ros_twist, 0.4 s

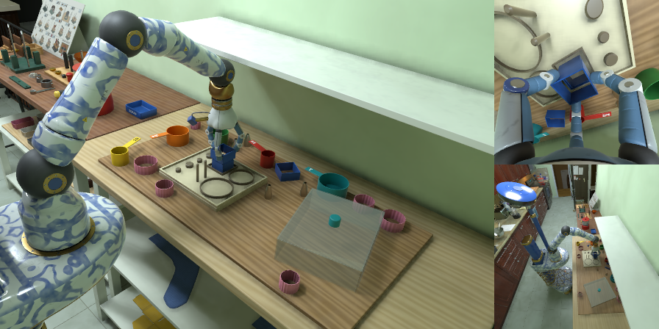R 575 -21 949, 6 0 -100, 86 51 5, 55, tips 0 -38 146, 27 15 145, -33 18 146. Base. Camera -218 -804 1585, 65 55 -52, 68 -73 6

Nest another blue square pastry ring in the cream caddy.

twist: {linear: {x: 0.000, y: 0.000, z: -0.026}, angular: {x: 0.00, y: 0.00, z: 0.00}}
gripper: {position: 0.040}
thumb: {thumb_x: 0.000, thumb_y: 0.000, thumb_z: 0.000}
index: {index_x: 0.000, index_y: 0.000, index_z: 0.000}
middle: {middle_x: 0.000, middle_y: 0.000, middle_z: 0.000}
cmd_vel: {linear: {x: 0.000, y: 0.000}, angular: {z: 0.000}}
